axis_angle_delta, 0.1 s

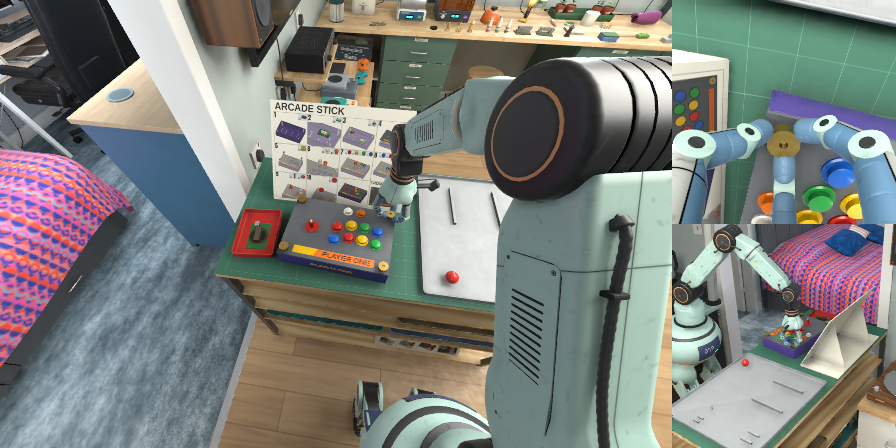R 500 122 76, 0 0 -100, -94 35 0, 20, tips 0 -18 146, 16 8 146, -15 9 146. Base. Camera 43 220 673, 56 7 -83, 13 -99 0

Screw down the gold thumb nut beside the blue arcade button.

position: 0.0 0.0 0.1; rotation: 0.00 0.00 -1.00 29.5; gripper: 0.5; thumb: 0.0 1.1 -0.5; index: -1.4 -0.6 -0.7; middle: 1.4 -0.9 -0.8
base: 0.0 0.0 0.0
